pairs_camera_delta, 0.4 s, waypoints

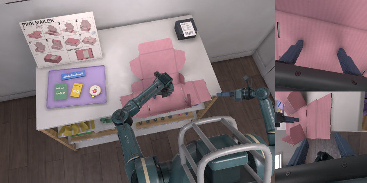R 477 15 1258, -76 3 65, 65 -8 76, 60. L 145 23 1321, 2 40 92, 98 -19 7, 80. Base. Camera 2032, -2 -41 -91

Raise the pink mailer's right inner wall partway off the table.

R: position x=+26 y=+32 z=+61 rotation rx=-11.1 ry=-1.6 rz=+11.1 | L: position x=-1 y=+8 z=+10 rotation rx=-0.7 ry=+0.1 rz=+0.2 grip=+1 | base forward=+0 left=+0 turn_left=+0.0
